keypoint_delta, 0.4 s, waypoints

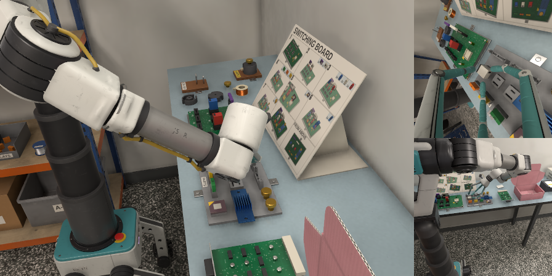R 8 570 814, -9 70 70, 9 71 -70, 43, tips 0 -28 199, 25 14 199, -24 13 199. Base. Camera 616, -5 53 84, 100 9 0

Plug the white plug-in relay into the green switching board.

R500506502498496503499502496i500500500m499501500 B500500500
